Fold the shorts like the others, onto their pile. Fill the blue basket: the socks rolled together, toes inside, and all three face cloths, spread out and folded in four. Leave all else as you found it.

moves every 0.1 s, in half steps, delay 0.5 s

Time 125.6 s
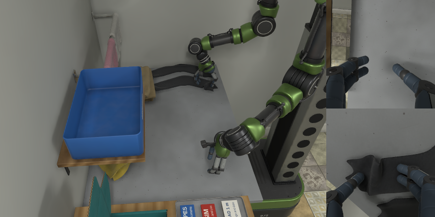C543 R556748561500600501410500544062t500459645i512539646m488539647e618657558 L543725407474597499496500600045t500532646i512470647m488470647e622657446

Rt500507500i500495500m500495500
R502504500t500511499i500492500m500492500
hold
Rt500511498i500491499m500491499
Rt500506499
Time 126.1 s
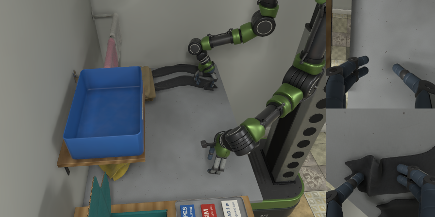C543 R555748561500600501410500544062t500459645i512538646m488538646e618657558 L543725407474597499496500600045t500532646i512470647m488470647e622657446

Rt500503500i500495500
Rt500498501i500500501m500500501
Rt500494501i500504501m500504501
Rt500493501i500505501m500505501
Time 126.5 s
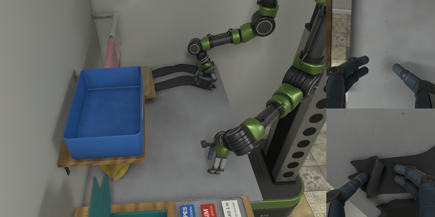C543 R555748561500600501410499544045t500470644i512532646m488532646e618657558 L543725407474597499496500600045t500532646i512470647m488470647e622657446

Rt500493501i500506501m500506501
Rt500494501i500506501m500506501
hold
Ri500504501m500504501
Rt500501500i500499500m500499500
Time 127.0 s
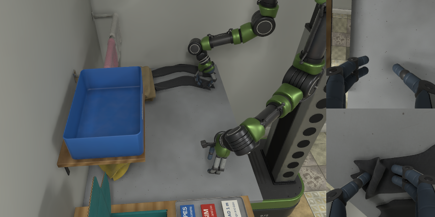C543 R555748561500600501410499544042t500470644i512529646m488529646e618657558 L543725407474597499496500600045t500532646i512470647m488470647e622657446

Rt500507499i500494499m500494499
Rt500513498i500490499m500490499
Rt500514497i500489498m500489498
Rt500514497i500488498m500488498
Rt500508499i500492499m500492499
Rt500502501i500496501m500496501
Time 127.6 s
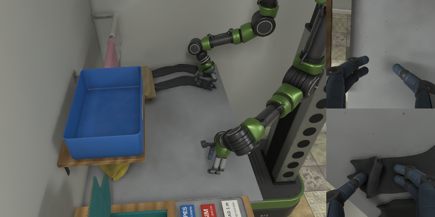C543 R555748561500600501410499544051t500465645i512533646m488533646e618657558 L543725407474597499496500600045t500532646i512470647m488470647e622657446

Rm500499501
Rt500496501i500502501m500502501
Rt500493502i500506501m500506501
Rt500491502i500508501m500508501
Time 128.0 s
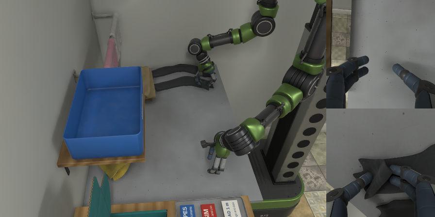C543 R555749561500600501410499544023t500481642i512521644m488521644e618657558 L543725407474597499496500600045t500532646i512470647m488470647e622657446

Rt500492502i500508502m500508502
Rt500492502i500508502m500507502
Rt500495502i500504502m500504502
Ri500503501
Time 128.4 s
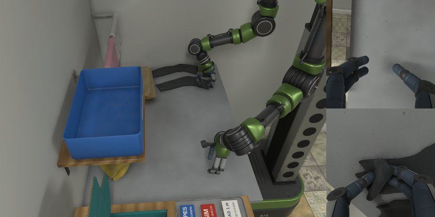C543 R555748561500600501410499544022t500480643i512519645m488519645e618657558 L543725407474597499496500600045t500532646i512470647m488470647e622657446

R502506502t500501501i500499501m500499501
Rt500506498i500495499m500495499
Rt500513496i500490497m500490497
Rt500516495i500488497m500488497
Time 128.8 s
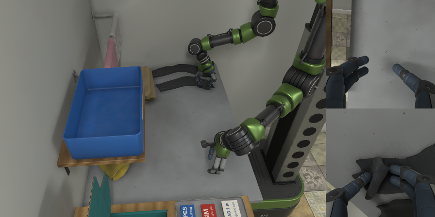C543 R555748561500600501410500544036t500473645i512526646m488526646e618657558 L543725407474597499496500600045t500532646i512470647m488470647e622657446

Rt500510497i500492498m500492498
R502502500t500503500i500497500m500497500
Rt500498502i500500501
Rt500496502i500502501m500502501
Rt500493503i500505502m500505502
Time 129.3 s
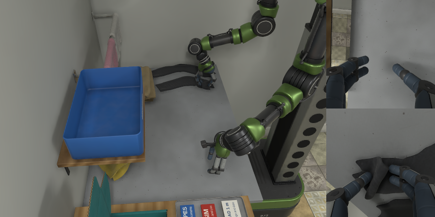C543 R555749561500600501410500544022t500481643i512520645m488520645e618657558 L543725407474597499496500600045t500532646i512470647m488470647e622657446

Rt500493503i500505503m500505503
Rt500496503i500502503m500502503
Rt500501500i500499500m500499500
Rt500509497i500494498m500494498
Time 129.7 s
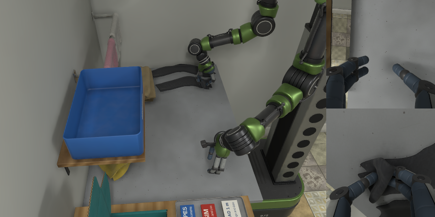C543 R555749561500600501410500544012t500486643i512515644m488515644e618657558 L543725407474597499496500600045t500532646i512470647m488470647e622657446

Rt500510497i500493498m500493498
Rt500506498i500496499m500495499
Rt500501500m500499500
Ri500500501m500500501
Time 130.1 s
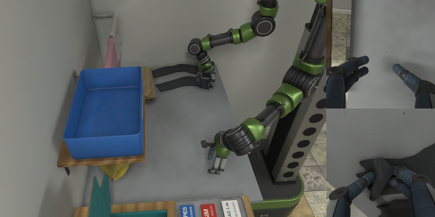C543 R555748561500600501410500544018t500482645i512517646m488517646e618657558 L543725407474597499496500600045t500532646i512470647m488470647e622657446

Rt500499501
Rt500503500i500497500m500497500
Rt500508497i500494498m500493498
Rt500514494i500489496m500488496
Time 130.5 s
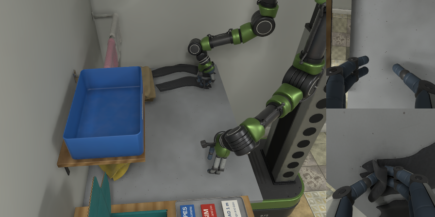C543 R555749561500600501410500544005t500490642i512512644m488512644e618657558 L543725407474597499496500600045t500532646i512470647m488470647e622657446

Ri500489496
Rt500515492i500487495m500487495
Rt500516492i500487495
Rm500486494
hold
R502504500i500487494
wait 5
R500498502500500502500
R498494502500500504500
R496484500502500508500
R492476500505500510500
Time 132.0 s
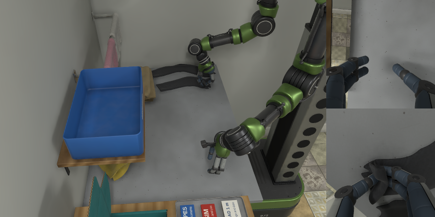C543 R555749561500600501410499544000t500493642i512509644m488509644e617657558 L543725407474597499496500600045t500532646i512470647m488470647e622657446

R488466501505500512500t500516492
R486462501507500512500
R482458501507500514500
R482458501507500514500
R480456499507502516500
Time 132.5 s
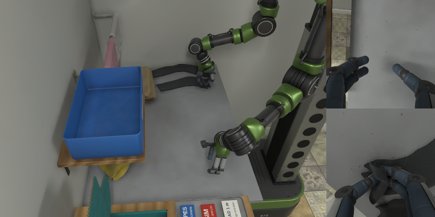C543 R554747561497600502410496544000t500493642i512509644m488509645e620657558 L543725407474597499496500600045t500532646i512470647m488470647e622657446

R478456497509504518500
R476454493511508519500
R473452490513508519500
R467448488513510521500
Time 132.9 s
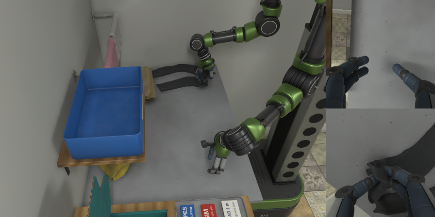C543 R552741561490599506411488544000t500493642i512509644m488509645e623657558 L543725407474597499496500600045t500532646i512470647m488470647e622657446

R465446486513510523500i500486494
R463446484513510523500
R463444482513510523500
R461444480513510523500
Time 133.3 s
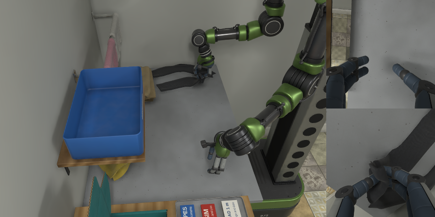C543 R547733560480597512414477546000t500493642i512509644m488509645e627657558 L543725407474597499496500600045t500532646i512470647m488470647e622657446

R463442480515510525500m500485494
R463442480515510525500
R467442480515510525500t500516492
R469444480513510525500m500485493
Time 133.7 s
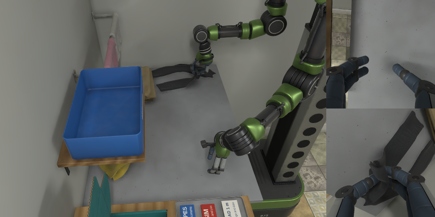C543 R541725558469593521420463548000t500494642i512509645m488509645e630656558 L543725407474597499496500600045t500532646i512470647m488470647e622657446

R473446480513512525500
R477446479517514523500i500485494
R479446477519518519500
R480444473523520519500t500516491
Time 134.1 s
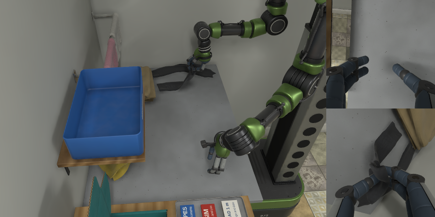C543 R534715555459586530429449548000t500494642i512509645m488509645e630656560 L543725407474597499496500600045t500532646i512470647m488470647e622657446

R480442471523522519500i500485493
R480438469525522519500
R480436467525524519500
R480436465525524519500
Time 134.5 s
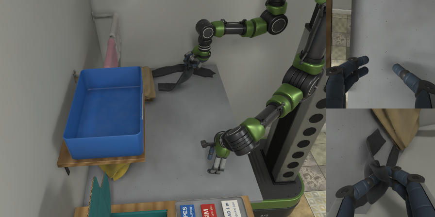C543 R530706552451577542440436548000t500494642i512509645m488509645e630656561 L543725407474597499496500600045t500532646i512470647m488470647e622657446

R482436465525524521500
R482438465525524521500
R484438465525524521500
R484442467525524519500
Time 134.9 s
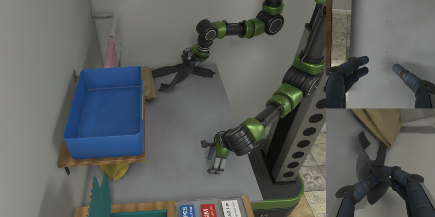C543 R526697547450565557453424545000t500494642i512508645m488509645e624657560 L543725407474597499496500600045t500532646i512470647m488470647e622657446

R486444467525524519500
R488450471525522517500
R490454473523522517500
R491462476521520515500
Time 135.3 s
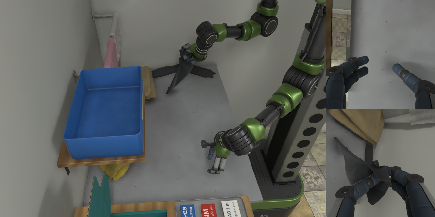C543 R523686542452550572468414539000t500494642i512508645m488509645e615657555 L543725407474597499496500600045t500532646i512470647m488470647e622657446

R493468480519518515500
R495476486517516513500
R497482490515514511500
hold
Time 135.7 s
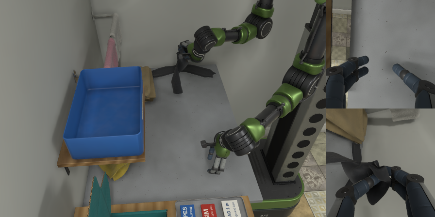C543 R521678537458535584481406530000t500495642i512508645m488509645e608656548 L543725406474597499496500600045t500532646i512470647m488470647e622657446

hold
hold
hold
R502500502500500502500
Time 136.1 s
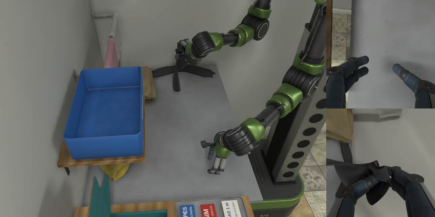C543 R520673534465523591491403521000t500495642i512508645m488509645e603654543 L543725406474597499496500600045t500532646i512470647m488470647e622657446

hold
hold
R502502502
R502508500498500498500
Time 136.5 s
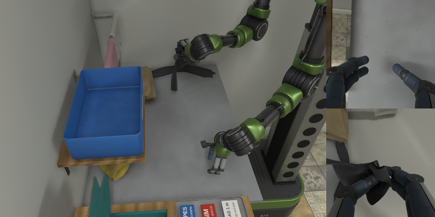C543 R520672534466521592493402519000t500495642i512508645m488509645e602654542 L543725406474597499496500600045t500532646i512470647m488470647e622657446

R504518498496502498500
R506528494492502496500
R507536490492502496500
R507542486490502497500
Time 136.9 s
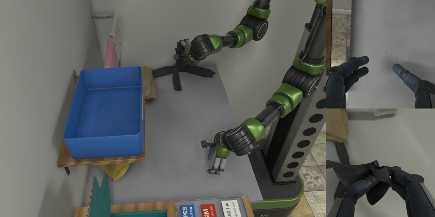C543 R519673534466520592493402519000t500495642i512508645m488509645e602654542 L543725406474597499496500600045t500532646i512470647m488470647e622657446

R509544481488502497500
R509542479484504497500
R513544475482504495500
R512544469480506495500
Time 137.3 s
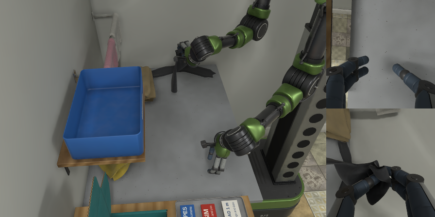C543 R520677533467524591492403522000t500495642i512508645m488509645e602654542 L543725406474597499496500600045t500532646i512470647m488470647e622657446

R516546463478506493500
R518548459476506493500
R517550455474506494500
R519552451473506492500
